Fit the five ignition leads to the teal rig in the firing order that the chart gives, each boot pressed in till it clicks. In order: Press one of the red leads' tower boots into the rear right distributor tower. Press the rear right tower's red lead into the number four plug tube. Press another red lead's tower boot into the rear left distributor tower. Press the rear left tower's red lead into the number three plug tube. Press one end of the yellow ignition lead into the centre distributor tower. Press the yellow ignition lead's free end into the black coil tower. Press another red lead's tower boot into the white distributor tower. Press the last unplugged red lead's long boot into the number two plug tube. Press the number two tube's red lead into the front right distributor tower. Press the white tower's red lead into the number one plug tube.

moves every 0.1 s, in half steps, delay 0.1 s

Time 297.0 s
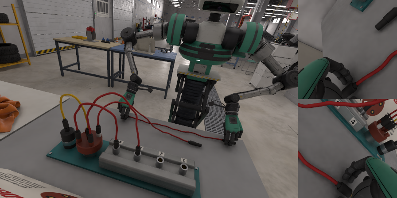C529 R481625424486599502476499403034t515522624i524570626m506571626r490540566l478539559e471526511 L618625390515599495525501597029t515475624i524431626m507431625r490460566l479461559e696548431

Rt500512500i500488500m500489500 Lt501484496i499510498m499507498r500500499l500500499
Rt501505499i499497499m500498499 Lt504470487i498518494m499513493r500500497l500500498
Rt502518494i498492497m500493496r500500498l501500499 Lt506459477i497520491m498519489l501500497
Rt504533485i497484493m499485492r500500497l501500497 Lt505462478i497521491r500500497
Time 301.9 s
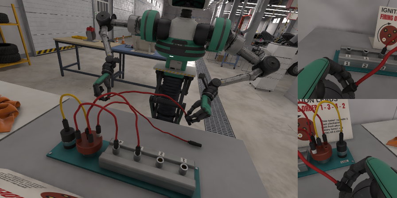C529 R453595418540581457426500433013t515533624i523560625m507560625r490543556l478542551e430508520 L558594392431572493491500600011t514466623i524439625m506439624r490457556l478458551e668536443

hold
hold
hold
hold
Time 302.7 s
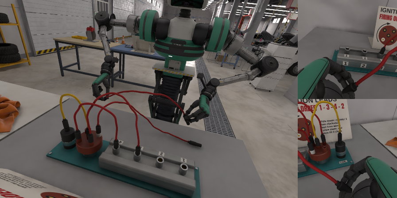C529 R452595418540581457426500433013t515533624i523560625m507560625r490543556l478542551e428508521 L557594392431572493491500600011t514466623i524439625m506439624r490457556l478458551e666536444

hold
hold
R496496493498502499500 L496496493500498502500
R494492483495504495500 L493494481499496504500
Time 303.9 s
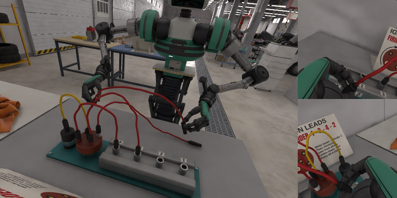C529 R446586394540561431414499450013t515533624i523560625m506561625r490543556l478542551e429523515 L547588367420556479474500597011t514466623i524439625m506439624r490457556l478458551e656549439

R495508425483512490500t504537481i497482492m499482491 L446506419495490512500
R498514426486510493500 L443512422496490509500e418540469
R500514434488508495500t504535482 L445514431498492509500e420530471
R501514446491508496500 L454512442498492507500e430524477
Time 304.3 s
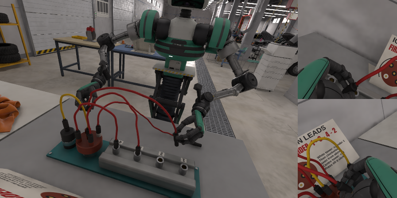C529 R445587378538550422410500456012t514533624i524560625m507561625r490543556l478542551e433539507 L536590350417549472468500595011t515466623i524439625m506439624r490457556l478458551e641558433

R501510463491506498500t504534483i497484493m498482491 L467508459497494505500
R502506477493504498500e523536486 L479504474
R501500489498502499500t504531486i497486494m498484492e515520494 L491500490499498502500
Rt503523491i498490497m497487495
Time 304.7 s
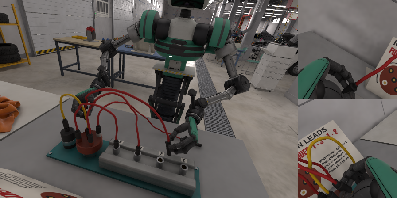C529 R445589371536545418409500459012t514533624i524560625m508561625r490543556l478542551e438548501 L529591342417546469465500594011t515466623i525439625m506439624r490457556l478458551e629561429

hold
Rm498488494
Ri498489496m500488495
Rt503522492
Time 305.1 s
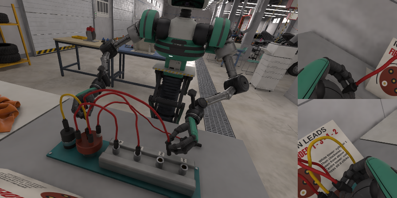C529 R445589371536545418408500460013t515533624i524561626m505561625r490543556l478542551e439549501 L529591342416545468465500594011t515466623i525439625m506439624r490457556l478458551e629562430

hold
Rt503524491i498489496m499488494
hold
hold
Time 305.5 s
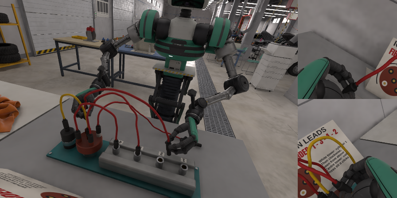C529 R445589371536545418408500460013t515533624i524561625m506561625r490543556l478542551e439549501 L529591342417545468465500594011t515466623i525439625m506439624r490457556l478458551e629562430

Rt503525489i498488495m500488494
hold
Rt504527489m499487494
Rt504528488i497487495m499485493
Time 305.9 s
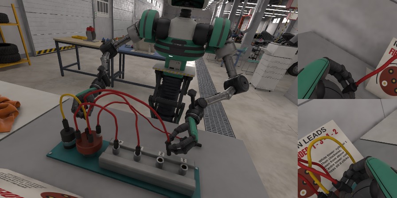C529 R445589371536545418408500460013t515533623i525560625m507561625r490543556l478542551e439549501 L529591342417545468465500594011t515466623i525439625m506439624r490457556l478458551e629562430

Rt504529487i497486495
R500500500
hold
R503504495
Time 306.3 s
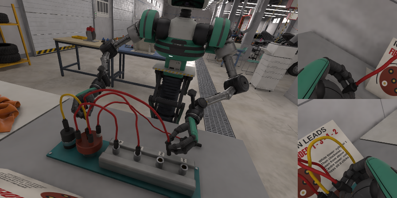C529 R445589371536545418408500460013t515533623i524561625m507561625r490543556l478542551e439549501 L529591342417545468465500594011t515466623i525439625m506439624r490457556l478458551e629562430

R505510488t504528488 Lt506468484i496520491
R510518483
R512522481
R510520483
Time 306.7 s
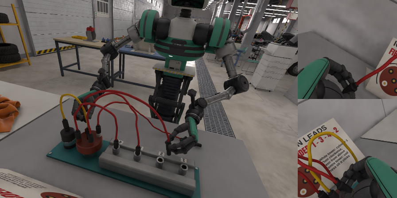C529 R446592368536545419409500460013t515533624i524561625m507561625r490543556l478542551e441551499 L529591342417545468465500594011t515466623i525440625m506439624r490457556l478458551e629562430

R507514488
R504508493t503527488i497487495m498486493 L500498500
R502504493
R504504493
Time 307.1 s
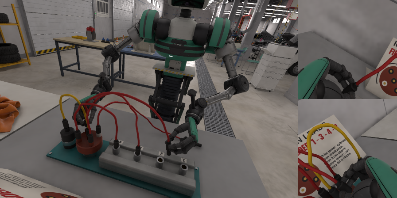C529 R448595366536545418409500460013t515533623i524561625m506561625r490543556l478542551e443554496 L529591342417545468465500594011t515466623i525440625m506439624r490457556l478458551e629562430

R506506490t504528488i498485495m500486494
R504506491 Lt505468485i495520491m500515493
R504504493
R505504495
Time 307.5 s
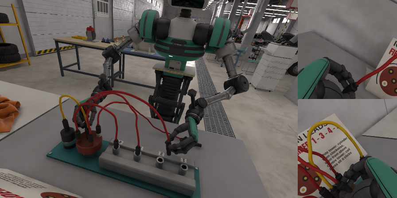C529 R448596364536545418408500460013t515533623i524561625m506561625r490543556l478542551e445555494 L529591342417545468465500594011t515466623i524440625m507439624r490457556l478458551e629562430

R505502497t503527489i498486495 Li496519491m498513494
R501502496
R499504494t504530486i497484493m499484492
R499504496t504533484i497483493m499483491 Lt505464482i499521491m498515493
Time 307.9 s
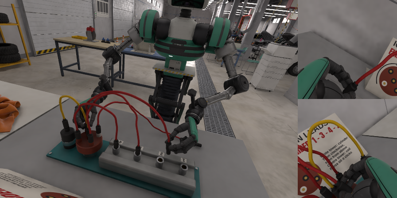C529 R449596363536545418408500460013t515533624i524561625m506561625r490543556l478542551e445556493 L529591342417545468465500594011t516466624i521439625m507440624r490457556l478458551e629562430

R502504500t504535482i497482492m499482491 Lt505462479i500522490m498516492
Rt505537481i497481492 Lt504461479m499516492
R500506502m499482491 Li497523489m500517491
R498506507t504536481 Lt504463480i493523489m499516492
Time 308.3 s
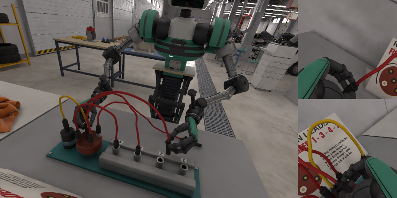C529 R449596363536545418408500460012t516533623i525561625m506560625r490543556l478542551e446556493 L529591342417545468465500594011t516466624i528440625m507440624r490457556l478458551e629562430

R495506512t504535482i496482492 Lt504464482i492521490m497515493
R494504516t504535483m500483492 Lt505467484i493519491m497514494
R492504518 Lt506465483i500519492m500515493
R490506519t504533484e501504518 Lt505461479i503520492m500516492
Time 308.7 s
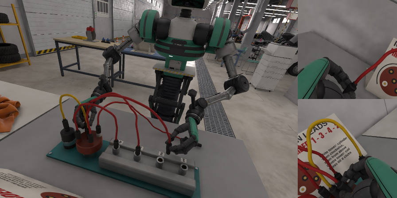C529 R448596365536545418409500460012t516534623i524561625m504561625r490543556l478542551e445556495 L530591342416545468465500594011t516466624i520439625m505441624r490457556l478458551e629562430

R492506517e504508516 Lt504462479i498521490m500515492
R496506509 Lt503463481i496521490m500515493
R500508502t502531485m502486493 Lt503464482i498520491m499514493
R501510498
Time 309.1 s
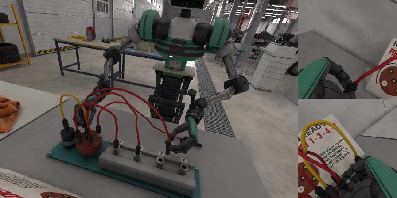C529 R447597367536545418409500460010t516535623i524562625m503559625r490543556l478542551e446557497 L529591342417545468465500594011t516466624i520439625m507441624r490457556l478458551e629562429

R501512498
hold
Rt501530485m501485492
hold
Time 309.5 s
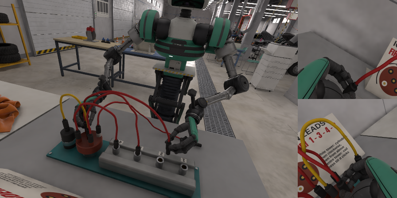C529 R447598367536545418409500460011t517535623i525562625m505559625r490543556l478542551e446557497 L529591342416545468465500594011t515466624i522439625m506441624r490457556l478458551e629562429

Lt503465483
hold
R500506500500502500500
R502510500500506500500
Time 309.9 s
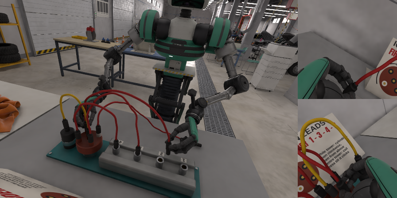C529 R447598366536545418408500460011t517535623i525562625m506560625r490543556l478542551e446557497 L529591342416545468465500594011t515466624i522440625m506441624r490457556l478458551e629562429

R502512500500508500500 Lt503466483i498519492m500513494
R504516499502510500500
R502518500502506500500
R501522498502492500500
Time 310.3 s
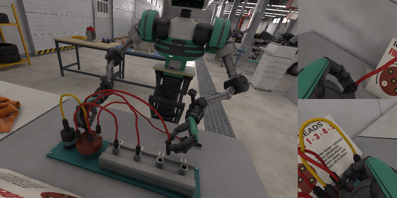C529 R447598366531545416406499465011t517535623i525562625m506560625r490543556l478542551e448559497 L530591342416545468465500594011t515466624i522440625m507440624r490457556l478458551e629562429

R497524497502478500500t499531485
R497526497502476500500
R499528496502484500500
R501522498502504500500
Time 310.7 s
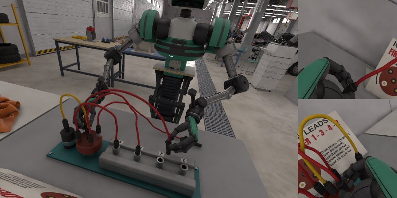C529 R447600366541544420412499453011t517535623i525562625m507560624r490543556l478542551e447558496 L530591343416545468465500594011t514466624i522440625m507440624r490457556l478458551e629562429

R504522499504516499500t502534483m499484492
R504520499504514499500
R501520498
hold
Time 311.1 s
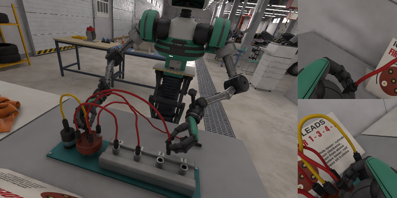C529 R447600367536544418409499459011t518535623i525562625m508560625r490543556l478542551e449560497 L530591343416545468465500594011t514466624i522440625m507440624r490457556l478458551e629562429

hold
R501508496t500522491i497487496m498489495
R501498498t500505498i499497499m499497499e489488499
R499492502t500499500i500501500m500501500
